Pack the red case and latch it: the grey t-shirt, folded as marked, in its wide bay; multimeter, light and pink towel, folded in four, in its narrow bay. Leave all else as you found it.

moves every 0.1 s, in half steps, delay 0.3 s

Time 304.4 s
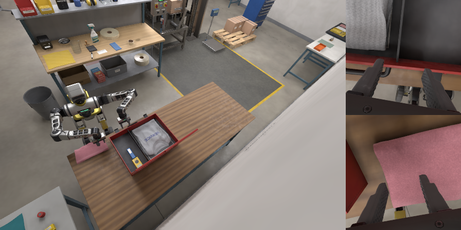C553 R380862419501600500418500443050e308813409 L433842458513598484415502447060e439806536

R500524500
R500524500500502500500
R500524500
R503522501
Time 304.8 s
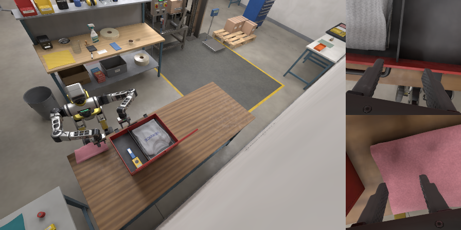C553 R380868419501600500418500443050e309816408 L433842458513598484415502447060e439806536

R500514500
R500504500
hold
hold
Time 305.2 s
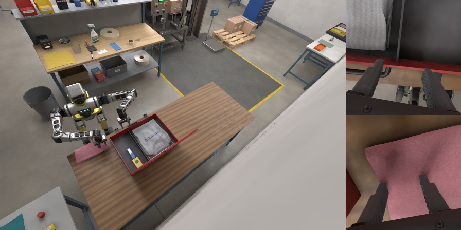C553 R380873419500600500417500444050e309818408 L433842458513598484415502447060e439806536

hold
R500500500500500500494
hold
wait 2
R500504500500500500494
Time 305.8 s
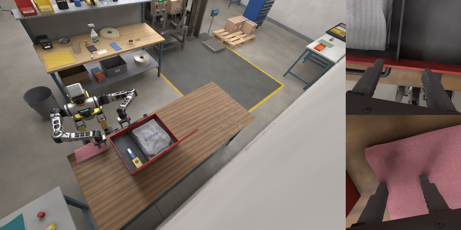C553 R380873419500600500417500444048e309818408 L433842458513598484415502447060e439806536

hold
R500502500500500500493
R500502500
R500504500
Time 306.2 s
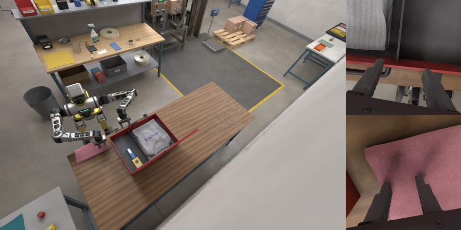C553 R380873419500600500417500444038e309819408 L433842458513598484415502447060e439806536

R500506500
R500508500500500500490
R500506500500500500490
R499506498501500502503
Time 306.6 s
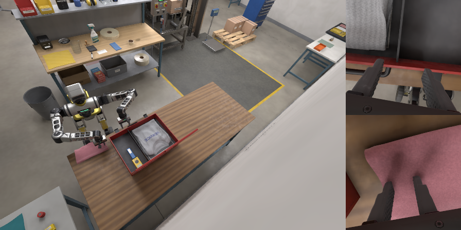C553 R380874419500600500417500444031e309819408 L433842458513598484415502447060e439806536

hold
R500506500500500500490
R500506500500500500490
hold
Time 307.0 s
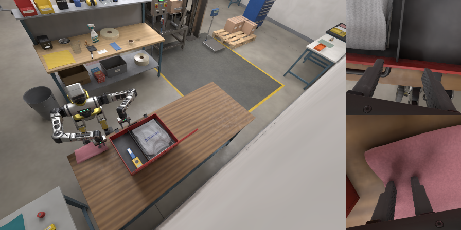C553 R381874419500600500417500444024e309819408 L433842458513598484415502447060e439806536

R497506499500500500503
R497506499500500500493
R499506498500500500491
R499508498501500502491
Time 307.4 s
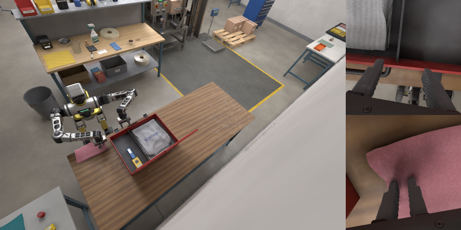C553 R381874419500600500417501444015e309819408 L433842458513598484415502447060e439806536

R499506498501500502491
hold
R500506500498500501495
hold
